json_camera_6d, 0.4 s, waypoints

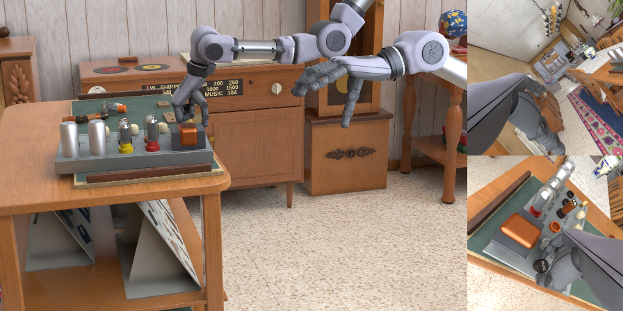R -97 -80 1847, 35 86 38, -93 36 4, 14, tips 15 27 124, 22 70 125, 5 44 74, -11 40 66, -27 38 59. L 168 -94 1327, -55 83 9, 81 50 30, 96, tips 15 12 123, 26 -105 124, 5 -106 125, -16 -106 122, -40 -102 103. Base. Camera 573, -2 -95 -31
{"right": {"position": [-0.097, -0.080, 1.847], "rotation": [0.101, 0.370, -0.924, -0.931, 0.363, 0.044], "gripper": 0.014, "thumb": [0.015, 0.027, 0.124], "index": [0.022, 0.070, 0.125], "middle": [0.005, 0.044, 0.074], "ring": [-0.011, 0.040, 0.066], "little": [-0.027, 0.038, 0.059]}, "left": {"position": [0.168, -0.094, 1.327], "rotation": [-0.206, -0.239, 0.949, 0.808, 0.505, 0.303], "gripper": 0.096, "thumb": [0.015, 0.012, 0.123], "index": [0.026, -0.105, 0.124], "middle": [0.005, -0.106, 0.125], "ring": [-0.016, -0.106, 0.122], "little": [-0.040, -0.102, 0.103]}, "base": [0.000, 0.000, 0.000]}

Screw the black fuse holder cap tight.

{"right": {"position": [-0.094, -0.079, 1.847], "rotation": [-0.703, 0.303, -0.643, -0.642, 0.118, 0.757], "gripper": 0.000, "thumb": [0.016, 0.035, 0.123], "index": [0.021, 0.061, 0.124], "middle": [0.005, 0.044, 0.068], "ring": [-0.011, 0.040, 0.061], "little": [-0.027, 0.038, 0.055]}, "left": {"position": [0.168, -0.094, 1.327], "rotation": [-0.206, -0.238, 0.949, 0.808, 0.505, 0.303], "gripper": 0.096, "thumb": [0.015, 0.012, 0.123], "index": [0.026, -0.105, 0.124], "middle": [0.005, -0.106, 0.125], "ring": [-0.016, -0.106, 0.122], "little": [-0.040, -0.102, 0.103]}, "base": [0.000, 0.000, 0.000]}
